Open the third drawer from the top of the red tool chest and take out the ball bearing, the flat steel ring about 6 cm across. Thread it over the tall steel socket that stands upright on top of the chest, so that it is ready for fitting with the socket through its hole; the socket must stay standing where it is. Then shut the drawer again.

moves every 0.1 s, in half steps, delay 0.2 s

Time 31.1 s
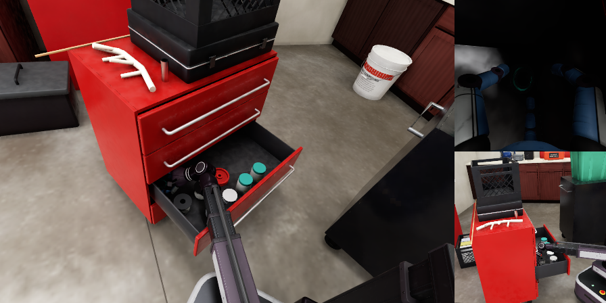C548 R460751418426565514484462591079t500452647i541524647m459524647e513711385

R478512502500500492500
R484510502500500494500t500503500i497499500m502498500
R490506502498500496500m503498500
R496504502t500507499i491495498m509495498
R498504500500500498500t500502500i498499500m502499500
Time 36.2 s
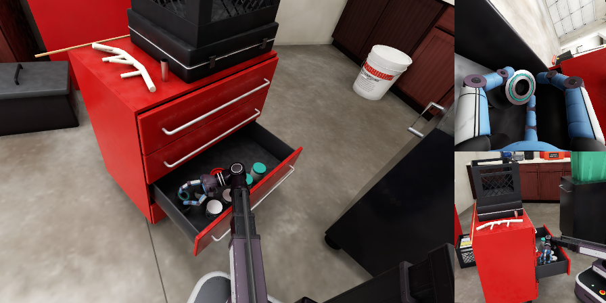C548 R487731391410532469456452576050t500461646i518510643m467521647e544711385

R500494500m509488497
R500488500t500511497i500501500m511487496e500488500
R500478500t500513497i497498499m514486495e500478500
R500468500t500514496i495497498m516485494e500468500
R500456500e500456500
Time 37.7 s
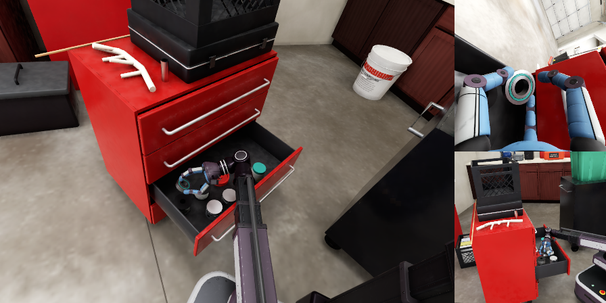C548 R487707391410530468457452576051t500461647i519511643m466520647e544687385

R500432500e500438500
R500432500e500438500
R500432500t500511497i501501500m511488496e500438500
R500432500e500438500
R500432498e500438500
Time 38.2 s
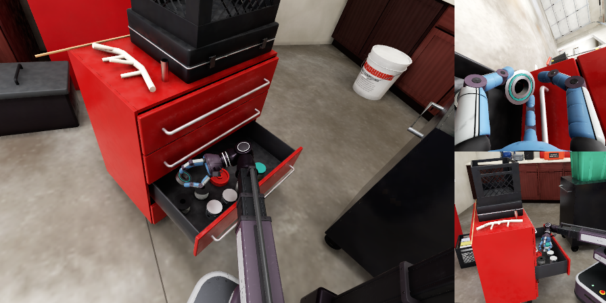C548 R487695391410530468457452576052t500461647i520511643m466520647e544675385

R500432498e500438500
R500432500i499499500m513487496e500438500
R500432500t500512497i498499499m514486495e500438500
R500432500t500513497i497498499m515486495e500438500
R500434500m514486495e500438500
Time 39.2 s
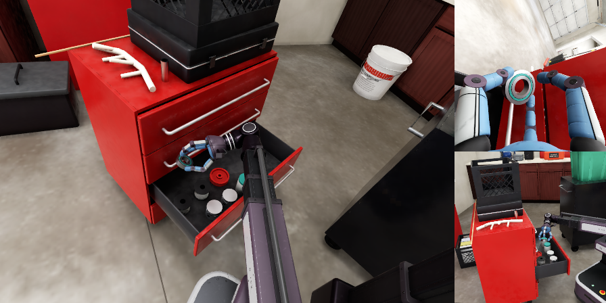C548 R487669391410530468457452576051t500461647i519511643m466520647e544650385

R500434500e500438500
R500440500t500511497e500438500
R500446500e498440500
R500458500e500452500
R500470500e500466500
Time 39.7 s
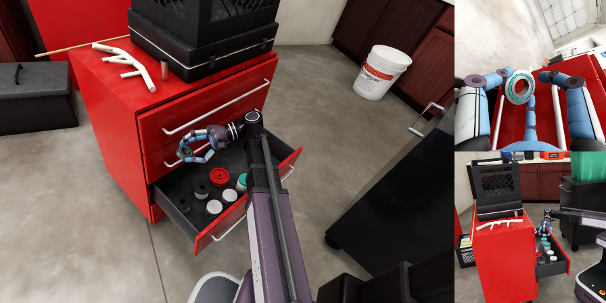C548 R487657391410530468457452576052t500461647i520512643m466520647e544637385

R500484500t500512497i499499499m512486495
R500492500t500513497i498499499m513486495
hold
hold
hold
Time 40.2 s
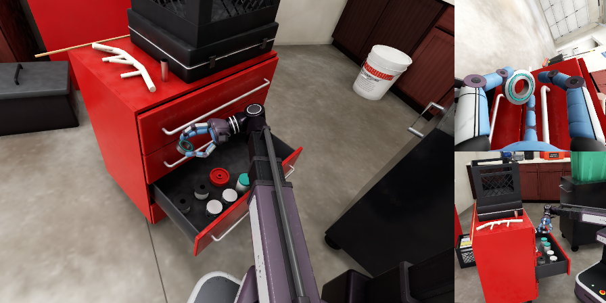C548 R487653391410531468456452576051t500461647i519511643m467520647e544633385

R500496500
R500490500
R500480500t500512497i501500500m512486495e500480500
R500470500e500470500
R500460500e500460500
R500450500e502452500
R500440500t500513497i499500500m513486495e502446500
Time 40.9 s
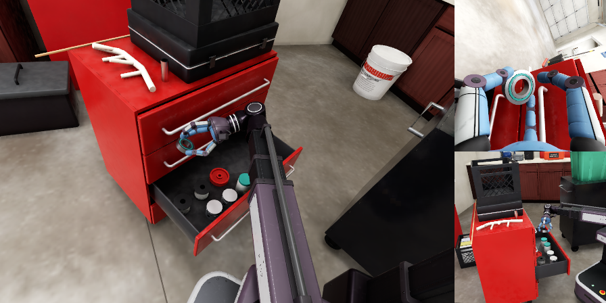C548 R487650391410531468456452576051t500461647i519511643m467520647e544629385

R500430500e502440500
R502424500e504438500
R502428500e502438500
R500430500e502438500
R500430500e500438500
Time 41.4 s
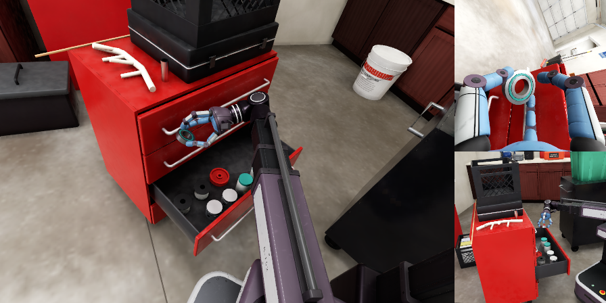C548 R487638391410530468457452576050t500461647i519511643m467520647e544618385

R500430500m512486496e500438500
R500432500e500438500
R500432500e500438500
R500432500e500438500
R500432500t500512498i501500501m511486496e500438500
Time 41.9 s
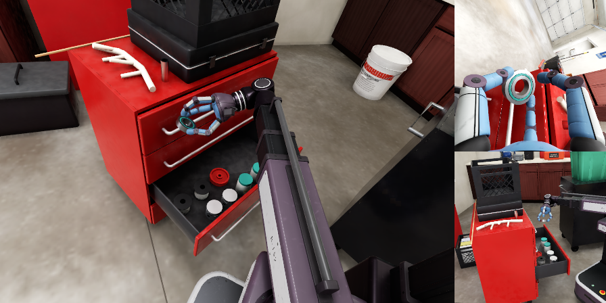C548 R488625391410530468457452576051t500461647i519511643m466520647e544605385

R500432498e500438500
R500432498e500438500
R500432500i501501500m511487496e500438500
R500432500t500511497m510488496e500438500
R500432500t500510497i503502500m508489497e500438500
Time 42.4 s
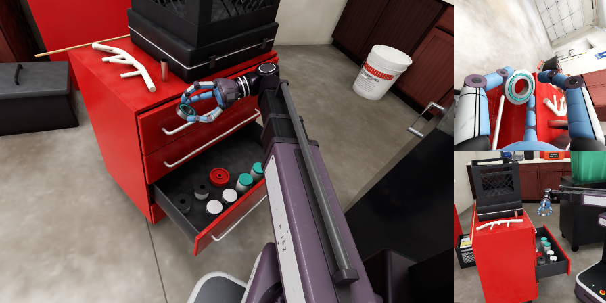C548 R487612391410530468457452576051t500461647i520511643m466520647e544593385

R500432500i503501501e500438500
R500430500i501501501m510488497e500438500
R500432500t500512497i497498499m514486495e500438500
R500432500t500515496i493496497m517485494e500438500
R500432500e500438500
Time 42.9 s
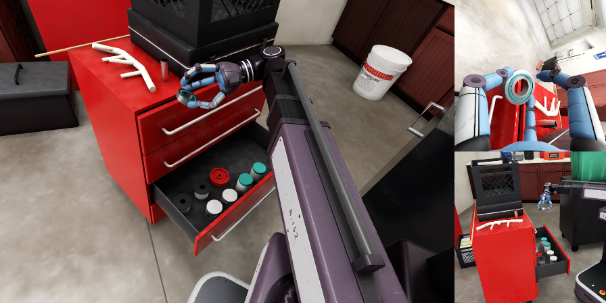C548 R487600391410530468457452576054t500461647i522513644m465520647e544580385

R500432500e500438500
R500432500i499500500m515484494e500438500
R500432500t500513497i502501501m513485495e500438500
R500434500t500512498i504502502m512486496e500438500
R500436500t500511498i504502502m511487496e500438500
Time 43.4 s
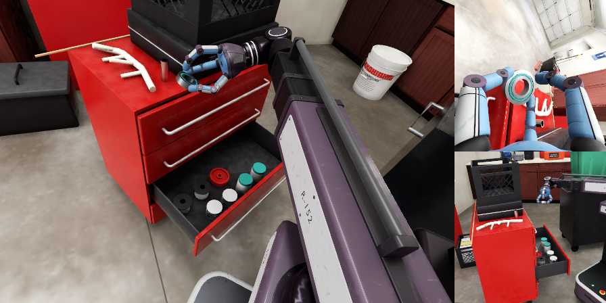C548 R487587391410530468457452576048t500461646i516509642m466520647e544568385

R500444500t500510498i504502502m510487497e498438498
R500454500i503502501m509488497e498448498
R500466500t500510498e500462498
R500480500e500478500
Rt500511497i499499499m512488496
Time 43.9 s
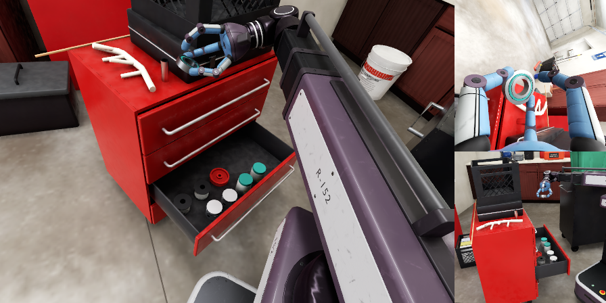C548 R487576391410531468456452576053t500461647i521512644m466520647e544556385

Rt500512497i498499499m512487496
Ri498499499m513487496
Ri498499499
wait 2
R488502506498506498500
R476506514498514494500
R461512527496524492500i501500501
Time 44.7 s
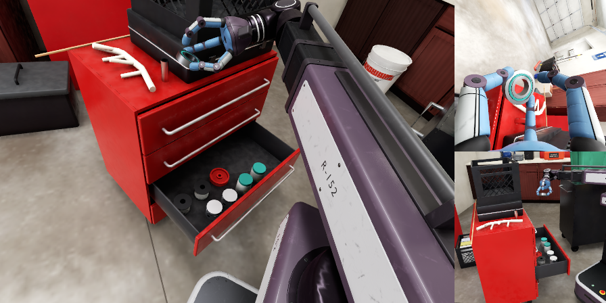C548 R487575391410531468456452576051t500461647i519511643m466520647e544555385

R449516537494532488500
R441522545494538486500
R437526551492544484500
R439528553492546484500
R443528555492548484500t500511497i500501500m512488496
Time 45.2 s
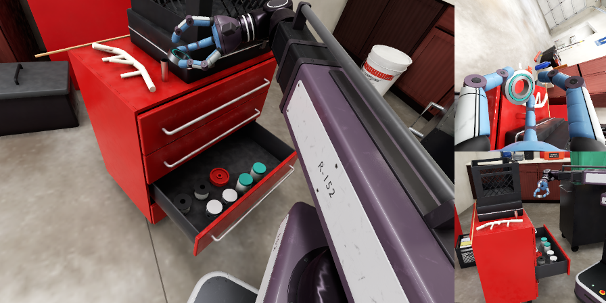C548 R479578397408536483468457584052t500461647i520511643m466520647e537555382

R449530555492548482500
R455532553492550482500
R461532551492550482500
R467532549492548482500
R473532547492548482500t500512497i499499499m513487495
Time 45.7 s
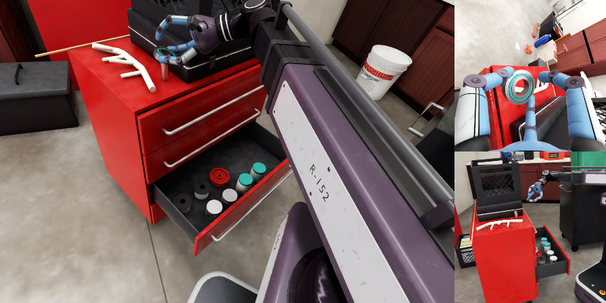C548 R468584409412547510492465593052t500461647i520512644m466520647e526555378

R479532544492548482500
R485530540494548482500
R489530538494548482500
R495530534494548482500
R499530532492548482500
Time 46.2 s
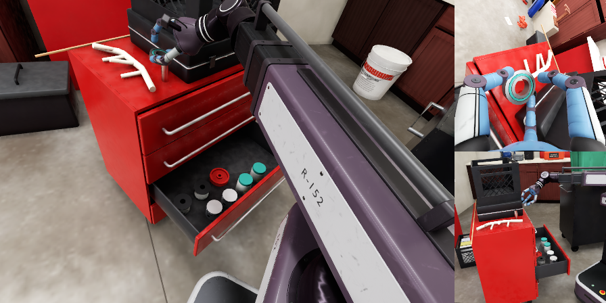C548 R464591419425558534519470593051t500461647i519511643m467521647e516555373

R505528528492548482500
R508528524492548482500
R512526520494548480500
R516524516494548482500
R518518512496544482500
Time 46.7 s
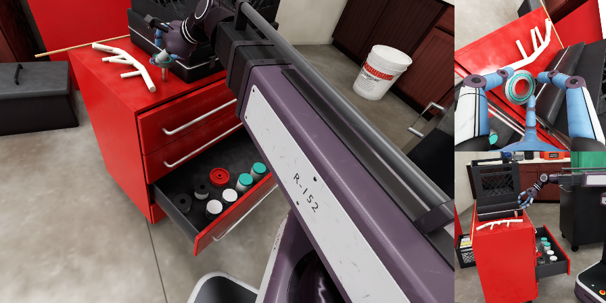C548 R465597425447568551545471585051t500461647i519511643m467521647e506555370

R518514510496538486500
R516512506496530488500
R512508504498524492500m512485496
R510506502498516494500
R506504500500510496500
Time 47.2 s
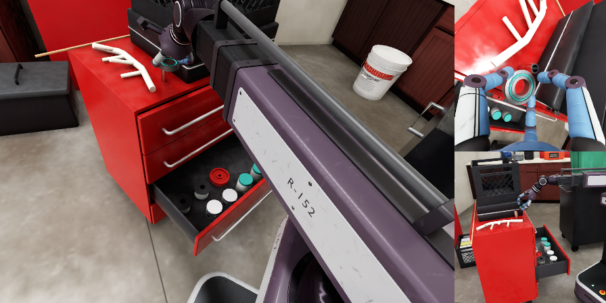C548 R469600428469574560562468571051t500461647i519511643m467521647e498555368

hold
R500502498500502498500
hold
hold
hold
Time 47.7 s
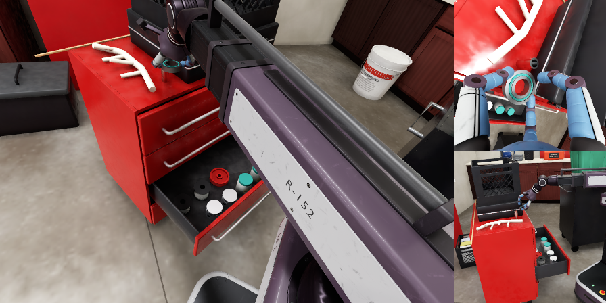C548 R470601428475575561566467568051t500461647i519511643m466521647e496555368

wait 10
R496500508
R492500516
R485500530
R481500538
R475500549
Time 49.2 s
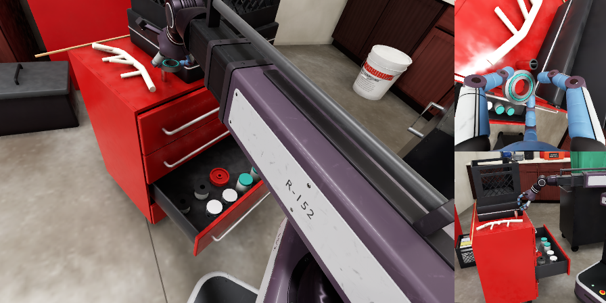C548 R469601430475575561566467568051t500461647i519511643m466520647e495555370

R473500553
R473500551
R477500542
R483500532
R488500522
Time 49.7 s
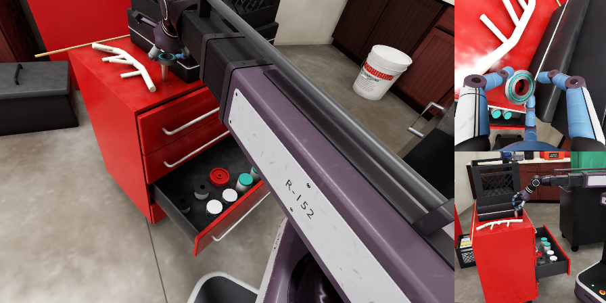C548 R464601439475575561566467568051t500461647i519511643m466521647e491555379

hold
hold
hold
R500500500
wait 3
R500502500
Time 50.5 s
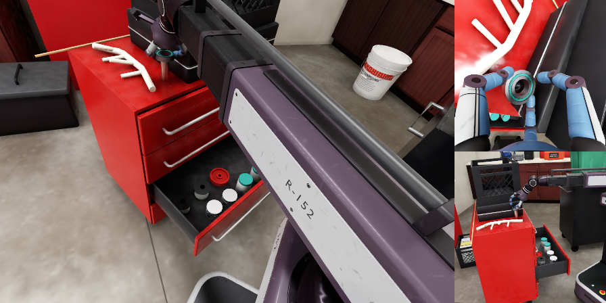C548 R462601442475575561566467568051t500461647i519511643m466520647e489555382

R500504500
R500508500
R500510500
R500512500
R500512500
R500510500
R500510500
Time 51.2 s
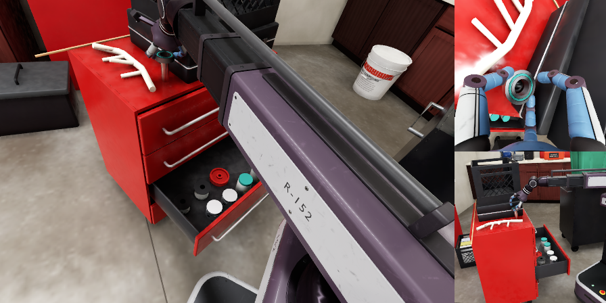C548 R462603442475575561566467568051t500461647i519511643m466520647e489557382

R500510500
R500508500
R500506500
hold
hold
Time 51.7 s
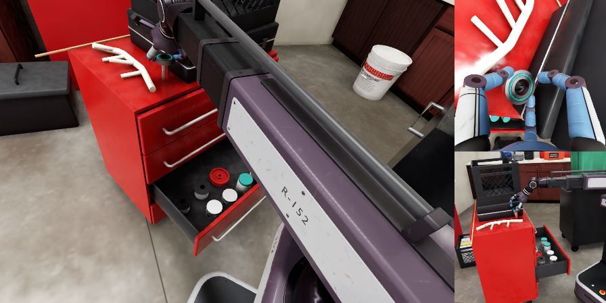C548 R462605442475575561566467568051t500461647i519511643m466520647e489559382

R500506500e500506500
R500518500e500518500
R500536500e500536500
R500554500e500550502
R500568498e498558504
R502574498e498562506
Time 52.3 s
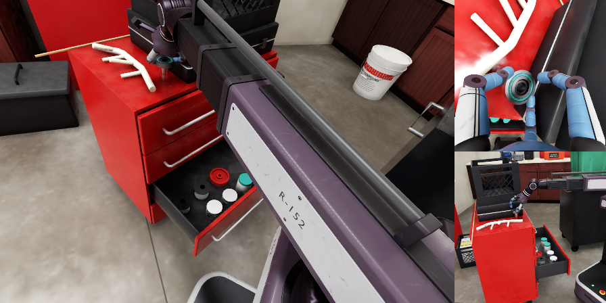C548 R462609442475575561566467568051t500461647i519511643m466520647e489563382

R502572500e498562504
R500562500e502562500
R500544500e502550496
hold
hold
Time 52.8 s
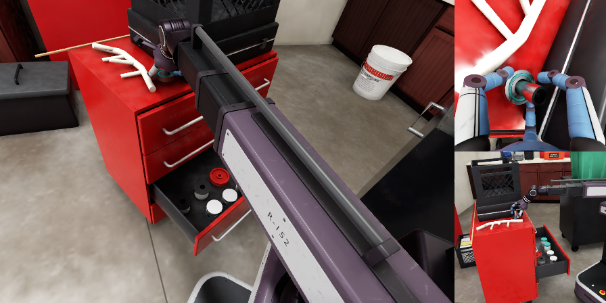C548 R462621442475575561566467568051t500461647i519511643m466520647e489575382

hold
R500500500
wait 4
Rt500506499m507492498
Rt500501500m501499500
Rt500499500i501500500m499500500
Rt500498500i502501500m498500500
Rt500498500i503502500m498500500
Rt500497500i503502500m497501500
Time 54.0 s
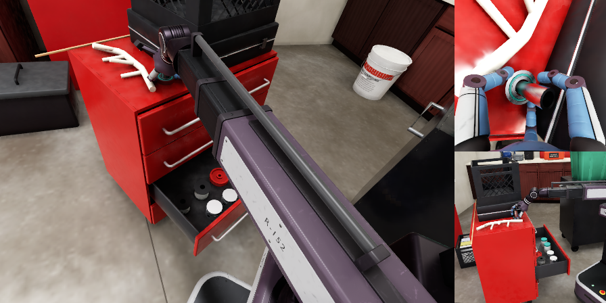C548 R462622442475575562566467567053t500460646i520512643m466522647e489576382

Rt500495500i503502500m495502500
Rt500494500m495502500
Rt500494500m494503499
Rt500493501m495503500
Rm495504500
Rt500493501
Rm495505500
R500500502502500500500t500492501
R502494500504500502500
R502488500508500502500t500492501m494506501
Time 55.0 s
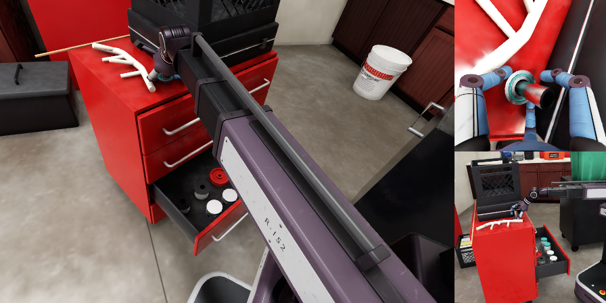C548 R462622442475575562566467567059t500458646i524514643m463522646e489576382

R504480498514500504500t500493501
R504470496520500506500
R506462492524498508500t500499500m498506500
R508452486528494509500t500503499m499506499
R515454472528486509500t500507499m500506499
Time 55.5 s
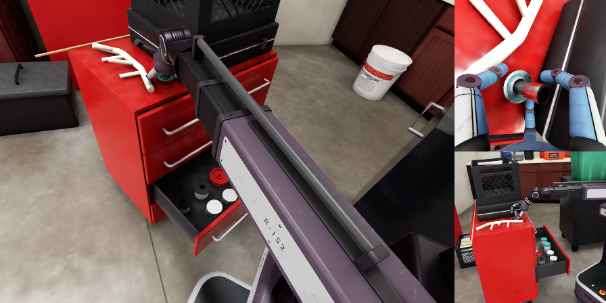C548 R462618441472568568568463564068t500450647i524514643m459523647e491576377

R527466449522474504500t500507499m501505499
R541482429514464496500t500505500m501504500
R550498415508458490500
R560506413504454488500i502501501m501499500
R568510415504454486500i509505502m503495500
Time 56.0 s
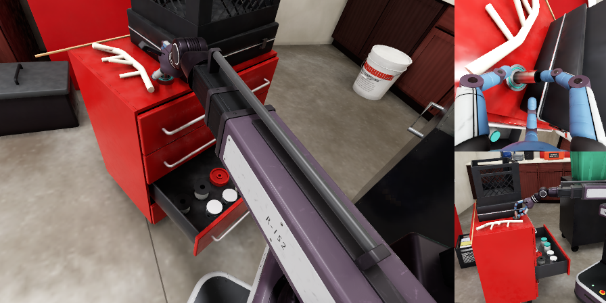C548 R467612432460558571557456569063t500458646i524514643m460528647e502576366

R580510422504454484500i511506503m503494500
R591512428508454482500t500499500m502495500
R603512436510456478500i505503502
R615512444512458478500i503502501
R625512452512460476500
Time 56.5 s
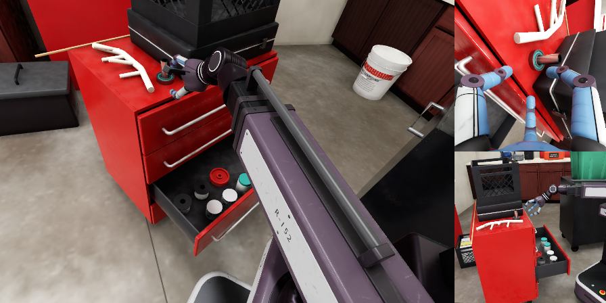C548 R483614416447561558529448581068t500458646i535520646m463522647e522577356

R631514459512464476500
R633516465513466474500t500505500i496498500m504497500
R635516469513468474500t500510500m509495500
R635516469513468474500t500505500i496498500m504497500
R637518471513470474500t500505500i496497500m505497500
